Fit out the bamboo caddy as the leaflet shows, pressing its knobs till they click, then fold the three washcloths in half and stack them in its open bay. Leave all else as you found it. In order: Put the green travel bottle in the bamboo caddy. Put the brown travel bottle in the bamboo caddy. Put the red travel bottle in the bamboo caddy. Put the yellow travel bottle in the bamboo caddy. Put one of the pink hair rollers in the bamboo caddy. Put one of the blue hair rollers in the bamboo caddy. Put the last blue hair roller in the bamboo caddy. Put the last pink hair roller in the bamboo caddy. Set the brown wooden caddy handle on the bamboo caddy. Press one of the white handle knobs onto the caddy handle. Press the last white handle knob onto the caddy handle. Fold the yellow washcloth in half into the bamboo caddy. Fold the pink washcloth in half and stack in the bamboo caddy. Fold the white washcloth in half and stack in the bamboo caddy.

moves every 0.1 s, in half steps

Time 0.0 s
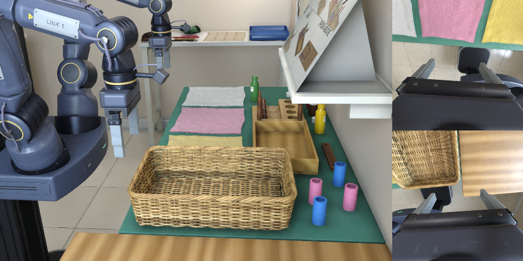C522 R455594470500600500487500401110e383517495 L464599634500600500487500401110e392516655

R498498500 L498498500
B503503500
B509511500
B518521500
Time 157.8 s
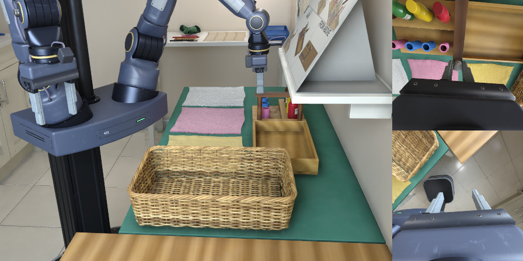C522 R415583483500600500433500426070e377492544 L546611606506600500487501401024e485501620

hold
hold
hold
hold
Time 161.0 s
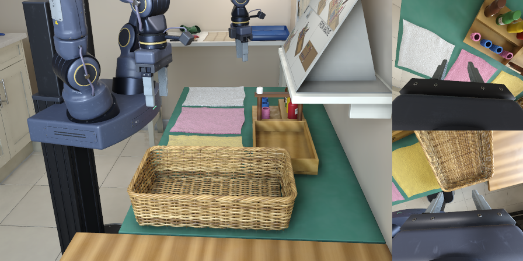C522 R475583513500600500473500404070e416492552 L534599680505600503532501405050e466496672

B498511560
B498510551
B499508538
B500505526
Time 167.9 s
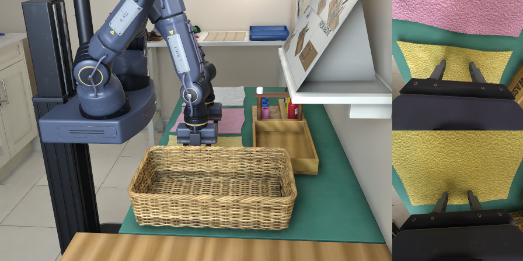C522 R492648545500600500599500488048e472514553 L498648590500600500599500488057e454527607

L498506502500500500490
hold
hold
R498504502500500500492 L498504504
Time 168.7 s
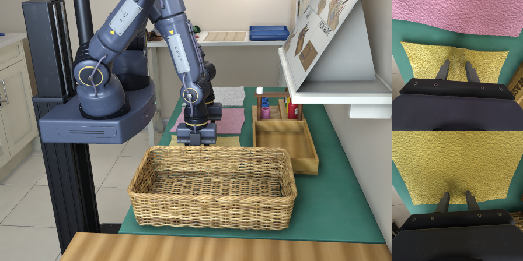C522 R492648545500600500599500488039e472514553 L498648590500600500599500488039e454527607

hold
hold
R498504500500500500493 L498504502500500502494
hold
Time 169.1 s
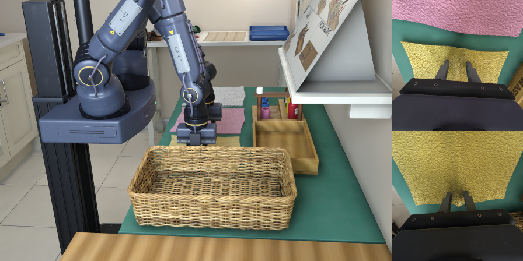C522 R492648545500600500599500488029e472514552 L498648590500600500599500488041e454527607

L498504502500500500490
L498504502500500500490
L496504504500500500503
hold
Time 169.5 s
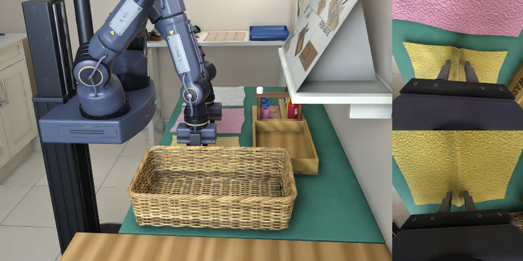C522 R492648545500600500599500488029e472514552 L498648590500600500599500488034e454527607

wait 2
R498502500500500500493 L498504502500500500490
L498504502500500500490
hold
R498504502498500500504 L498504502500500500490
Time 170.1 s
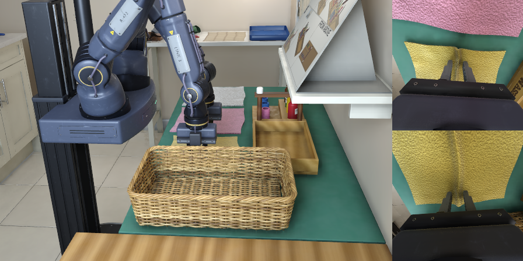C522 R492648545500600500599500488023e472514552 L498648590500600500599500488025e454527607

hold
R498502502500500500500
R498504502500500500494 L498504502500500500495
hold
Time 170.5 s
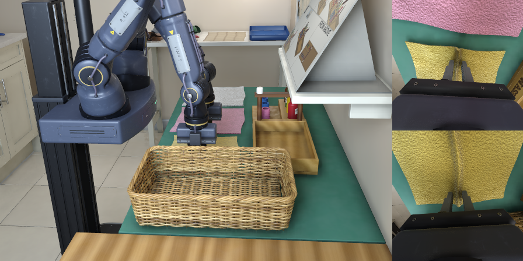C522 R492648545500600500599500488023e472514553 L498648590500600500599500488018e454527607

hold
hold
hold
hold
R498502500500500500493 L498504504500500502493
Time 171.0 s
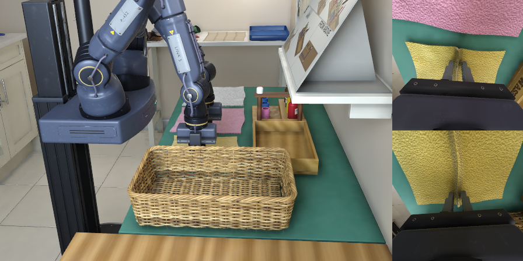C522 R492648545500600499599500488017e472514553 L498648590500600500599500488019e454527607

hold
hold
hold
hold
hold
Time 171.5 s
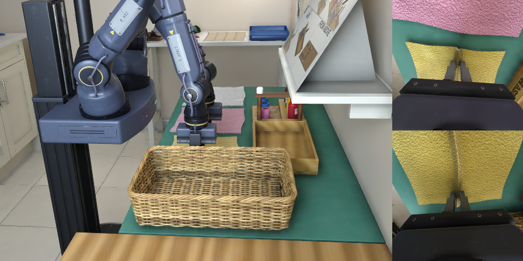C522 R492648545500600500599500488011e472514553 L498648590500600500599500488013e454527607

R500504502500500500496 L496504502500500500494
hold
hold
hold
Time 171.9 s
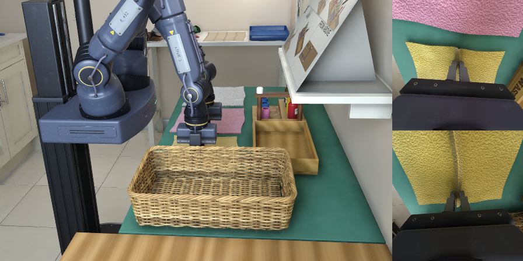C522 R492648545500600500599500488009e472514552 L498648590500600500599500488006e454527607

hold
hold
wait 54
R498496502 L496496502
R498488502 L496488502502502500500
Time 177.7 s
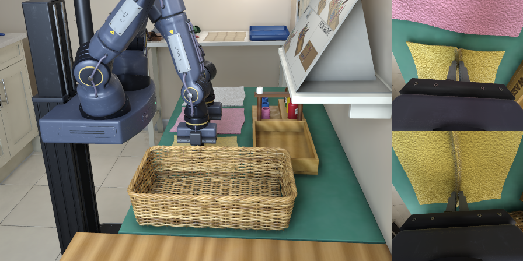C522 R492647545500600500599500488006e472514553 L498647590500600500599500488006e454527607

R498478502 L498478502
R498468502500500498500 L498470502
R498460502 L498460502
R498454502 L498454502
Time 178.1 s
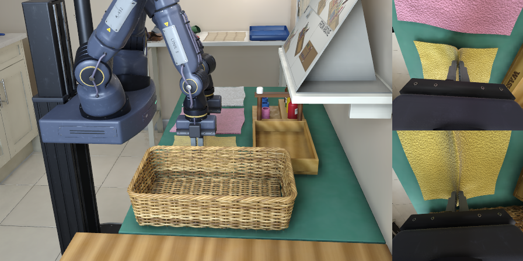C522 R492640545501600500599499488006e466509553 L498640590500600501599500487006e451523609

R498450502 L498450502
R498448502 L498448502
R498448502 L498448502
R500446502 L500446502
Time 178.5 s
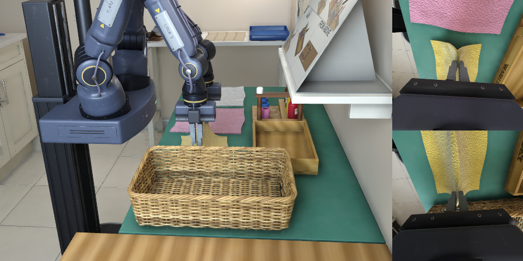C522 R492629545501600500599499487006e457502555 L498629590500600501599500487006e447517613

R504446502e458476510 L504446502500500498500
R510448502498500496500e460480508 L510448502500500496500
R520448503498500492500e460482504 L520450503498500492500
R526450503498500490500 L528450501499500488500
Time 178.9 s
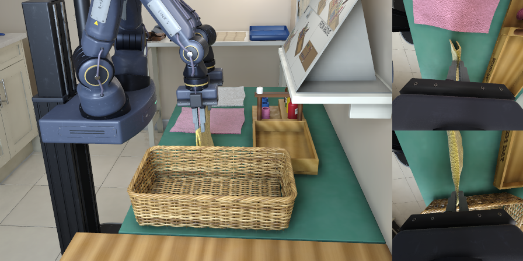C522 R495618545505600499599495488006e447497556 L501618590504600500599496487006e443513617

R534454504499500486500 L534454504499500486500
R542458504499500482500 L540456504497500482500
R548466502497500478500 L548468502497500478500
R556472502495500472500 L556474502497500474500
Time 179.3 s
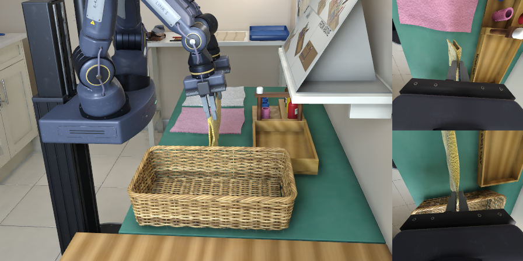C522 R507609545521598497597478488006e441495556 L512610590521598498597479488006e440511619

R558480503495500470500 L558480503497500472500
R558482503497500470500 L560482503497500470500
R556482502497500472500 L556484502497500470500
R552484502497500474500 L552484502497502472500
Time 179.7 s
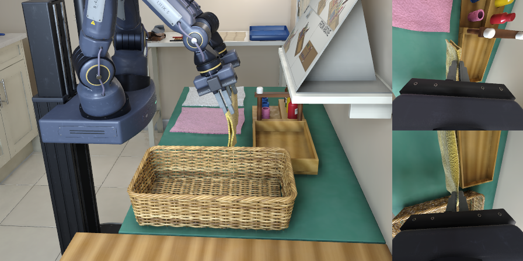C522 R518606545539592495591461489006e441495556 L523607590538592496591461488006e438512617

R538488504497500480500 L538488504497500480500
R522492503499500488495 L522492503497500488500
R510494502498500492500 L510496502498500492500
R504496502 L504496502
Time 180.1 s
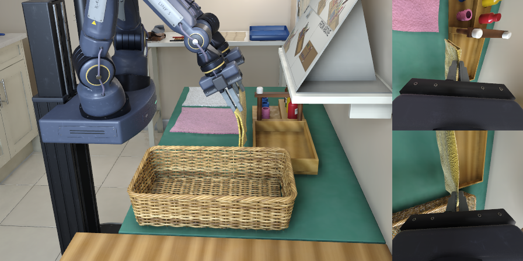C522 R522605545547588494588453489006e442496556 L528605590546589494588454489006e438513616

L500498502500500498500
L500498502
hold
hold
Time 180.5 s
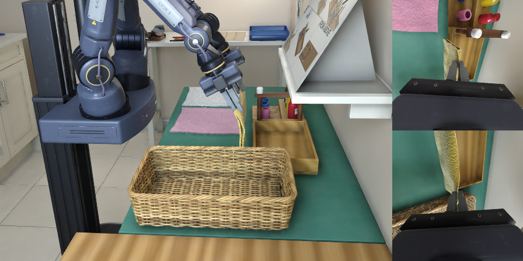C522 R522605545546588494588453489004e442496556 L529605590546588494588453489006e438513616

hold
hold
hold
R500498502500500498500
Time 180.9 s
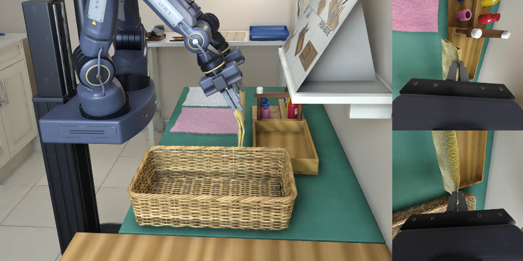C522 R522605545546588494588453489004e442496556 L528605590546588494588453488006e438513616

hold
hold
hold
hold
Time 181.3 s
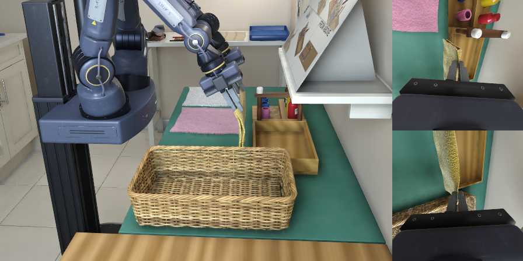C522 R523605545547588494587453489004e442496556 L528605590546588494588453488006e438513616

hold
hold
hold
hold
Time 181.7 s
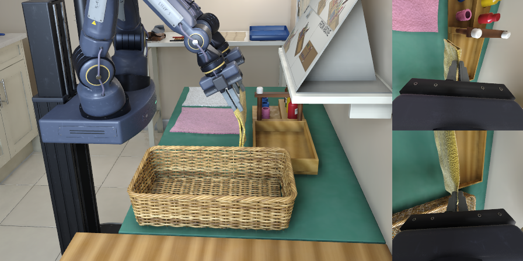C522 R523605545547588494587453489004e442496556 L528605590546588494588453488006e438513616

R500496502 L502498502
R512498501498500494500 L514500501498500496500
R530498499498498490500 L528500499498500490500
R550500496499498486500 L548500498499500484500
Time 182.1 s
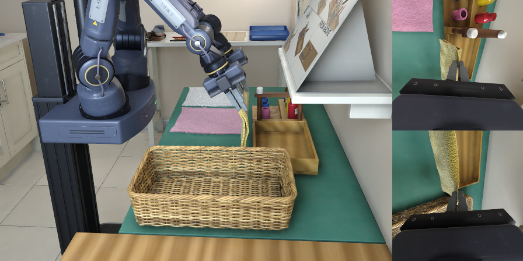C522 R527605544551586494585449490004e444496556 L533605589550586494585449489006e439514615

R564500495499500482500 L564500497497500482500
R568502497497500478500 L570502497497500480500
R568504497497500478500 L568504497497498480500
R566508495497500482500 L566510495497498482500
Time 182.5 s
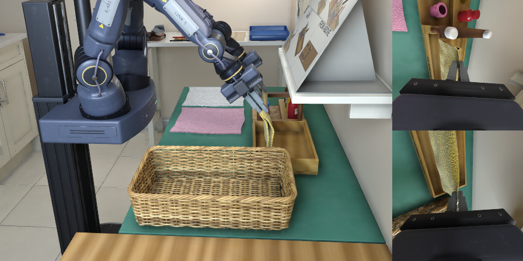C522 R542606543562578493578438491004e453501554 L548607588562578493578438491006e446520611

R564512495499500484500 L564514495497500484500
R564514495499500484500 L564516495499502486500
R564516495499500486500 L562516495499500488500
R558516495499500488500 L558518495498500490500
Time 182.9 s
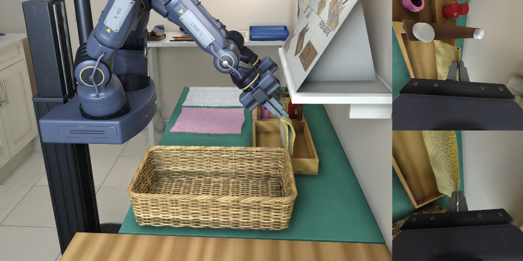C522 R556610541569572492571430491004e464507552 L562611586569572492572431491006e454527607

R554516496498500490500 L554518496498500490500
R552516496 L550518496
R550516496500500494500 L548516496498500496500
R544516496 L546516496498500496500
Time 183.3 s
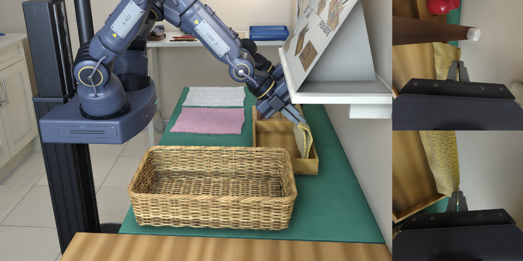C522 R568614540572569492568427491004e472515551 L573615585572569491569428492006e463535606

R538514498498500496500 L538516498
R528512499 L526512499
R516510501 L514510503
R498510502 L498510502
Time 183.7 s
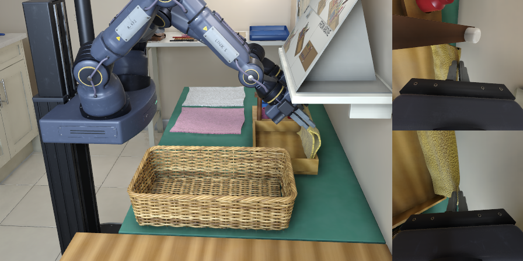C522 R573617539573568491568427492004e477519551 L579618584572569491568427492006e468541606

R484512503500500500500 L484512503
R476514505 L476514505
R474514505500500502500 L474514505500500502500
R472516505500500504500 L470516505500500504500
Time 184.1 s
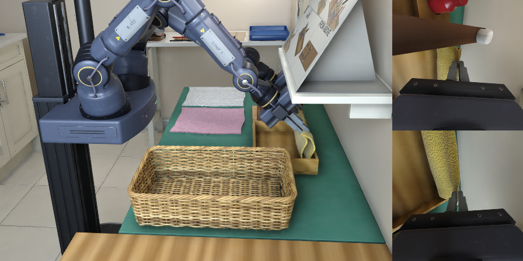C522 R568621540572569491569428492004e477519551 L574621585571570491569428492006e466540605

R470516505500500504500e496500492 L470516505500500504500
R468518507500500504500 L468520507502500504500
R468520507502500504500 L468522507502500506500
R468524505502500506500 L466524504500500508500
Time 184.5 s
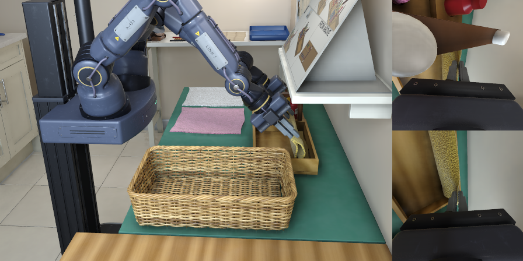C522 R562626541569572492571430491004e476519550 L567626586568572492572431491006e464539604

R468526505500500506500 L468524505500500506500
R468528507500500508500 L468526507502500506500
R468526507502500508500 L468528507502500508500
R470528505502500510500 L470530505500500510500
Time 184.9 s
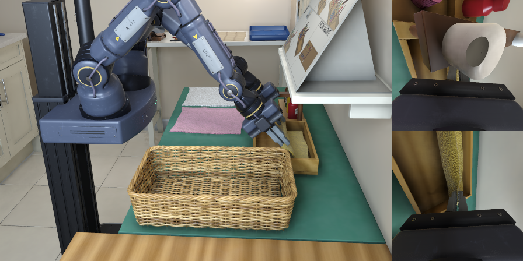C522 R555632541565576493575435491004e477520549 L561632586564576492576435491006e463539604

R470530505502500510500 L470530505500500510500
R472530505500500510500 L472530505502500510500
R472530505500500510500 L474528505502500510500
R476528505501500512500 L476528505502500510500
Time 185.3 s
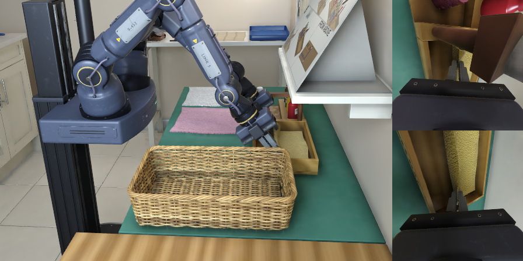C522 R550639542559580493580440491004e478522550 L555639587559581493580441490005e463539604

R478524503501500512500 L478526505502500510500
R484518503502500508500 L484520505500500508500
R488512503500500506500 L490512504500500506500
R492506504500500504500 L494506502
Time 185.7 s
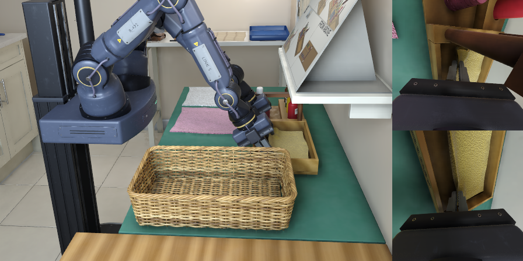C522 R547643542555583493583445490004e480523550 L552643587554584493583445490006e465539604

R496502502 L496502502
hold
hold
L498498502
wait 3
R498496502500500500513 L498498502500500500511
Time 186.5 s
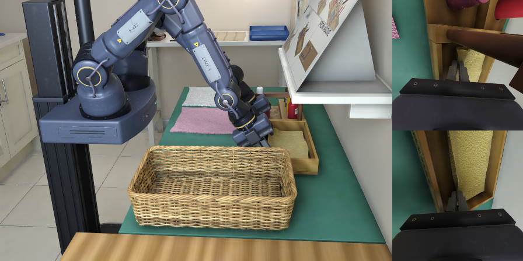C522 R547643542555584494583445490004e480523549 L552643587554584493583445490006e465540604

L498496502
R498496502
R498496502500500500506 L498496502500500500515
R496490502 L496492502
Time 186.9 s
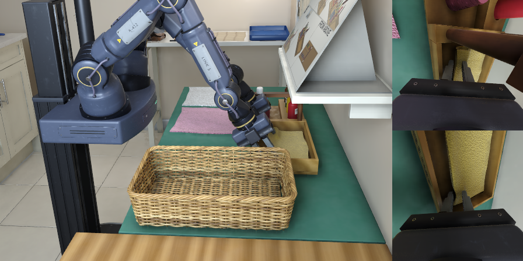C522 R546642542555583494583445490021e479523549 L552643587554584493583445490021e464539604

R492484504500500500504 L494484502500500500504
R488474503 L490474504
R486468503500500500505 L484468505500500500505
R482460503 L480460505
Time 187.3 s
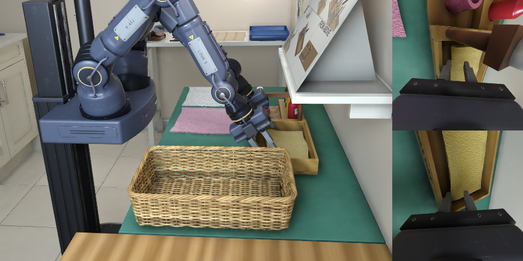C522 R544637543555583494583445490030e476519550 L549637588554584493583445490030e462536605

R478456505500500500510 L478454503500500500510
R476450505 L476450505
R474450505500500500508 L474452505500500500508
R476458505 L476460505
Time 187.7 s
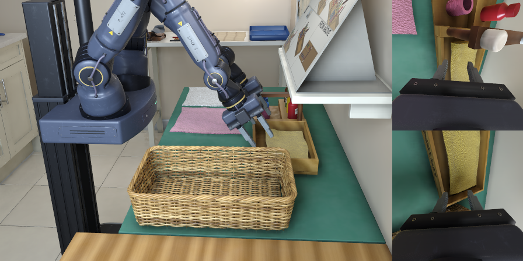C522 R539627543555583494583445490048e468511551 L544627588554584493583445490048e455528607

R480470503 L482468505
R488480503 L488480503
R492488504 L492488502
R494494502
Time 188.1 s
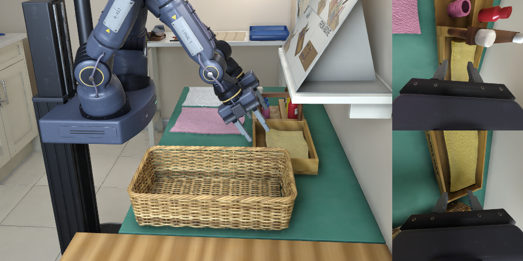C522 R537623544555584494583445490048e464508552 L542623589554584493583446490048e451525608

R496496502 L496496502
hold
hold
hold
R486494507500500506500 L486494507500500506500
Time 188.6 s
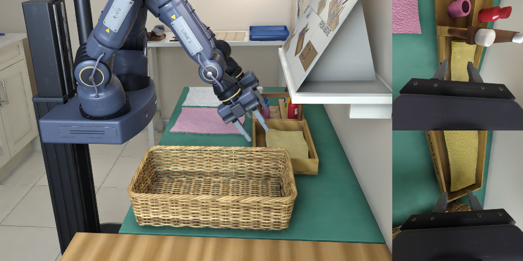C522 R536623544555584494583445490048e463507552 L542623589554584494583445490048e451525608

R469490513499500512500 L469490513501500512500
R453484520501500518500 L451486520501500518500
R441484525503502522500 L441484525503500522500
R437484529503502524500 L437484531503500524500
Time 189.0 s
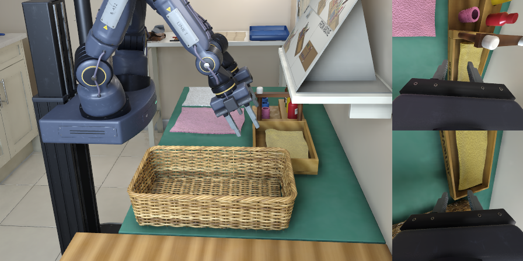C522 R528621547544590495589456489048e458503556 L533621592544590495589456489048e449519613

R436488537501500526500 L436486537503500524500
R440498549501500524500e488484546 L440498549503500524500
R445506564503500522500e496490550 L445508564503500524500
R447514574503500522500e502496550 L449514576503500522500
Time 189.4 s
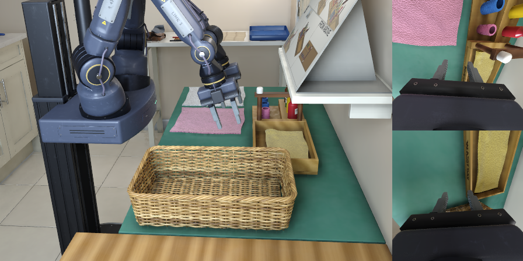C522 R515620557528596497595472488048e454499565 L521620602527596497595473488048e449511621

R451518578501500522500 L452516578503500520500
R460520578501502518500 L462520578501500518500
R468524585501502514500 L470524585501502514500
R476526585501502512500 L480526585501502512500
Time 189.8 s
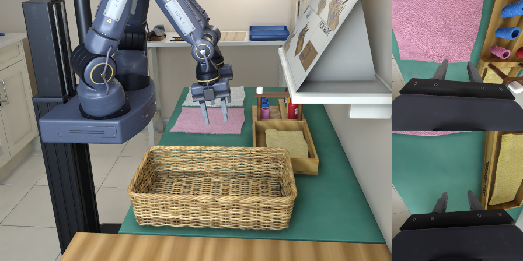C522 R507625574515599497598485487048e457500577 L513625619515599498598485487048e455506630

R476528589504502510500 L482528587502502510500
R480528589504502510500 L484530589502502510500
R480528587502502510500 L482528589502502510500
R478530587502502510500 L482528587502502510500
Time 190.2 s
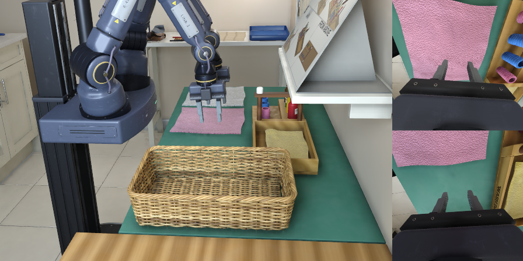C522 R503631593507600499599493485048e461504589 L510631638507600499599493485048e466505641

R480530583502502508500 L484528581502502508500
R485532573502500506500 L489532574502500508500
R489532560502500506500e516530547 L491534562502500506500
R492536550 L494536550
